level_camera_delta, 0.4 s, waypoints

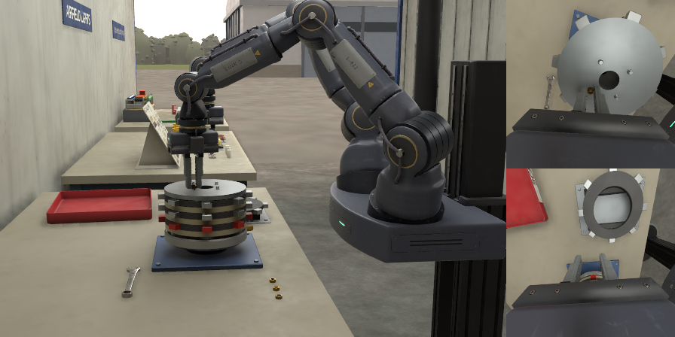R -138 250 1670, 0 100 0, 99 0 10, 33. L -139 286 1388, 0 100 1, 95 0 32, 12. Base. Camera 1289, 0 18 98, 100 0 0

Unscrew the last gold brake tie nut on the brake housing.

R500500500500500500500 L499500500499466500515
